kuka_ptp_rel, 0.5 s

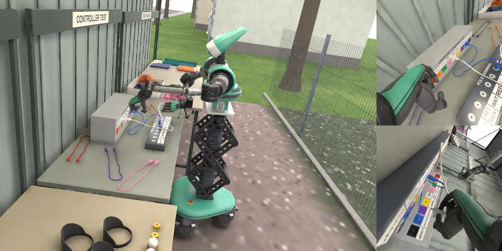R joints 58 36 -110 125 -44 -68 22, 387 28 940, 96 -11 -25, 13 99 8, 2, tips 18 35 106, 18 58 107, 6 45 62, -10 42 56, -22 42 51. L joints 91 80 -91 82 124 -63 -32, 486 410 1040, -16 -26 -95, -87 50 1, 15, tips 17 -26 106, 17 -68 108, 6 -44 74, -10 -40 66, -21 -39 59. Torso joints 320. Base. Camera 249 2080 1646, -3 -93 -36, -99 -2 13

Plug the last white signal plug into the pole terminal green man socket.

R: PTP_REL {A1 -1.31, A2 -0.95, A3 -1.51, A4 -4.73, A5 -2.28, A6 1.70, A7 4.62}
R: GRIP(0.0)
L: PTP_REL {A1 0.17, A2 0.11, A3 0.09, A4 0.15, A5 -0.09, A6 -0.13, A7 0.16}
L: GRIP(14.4)
SET_torso({t1 -1.2})
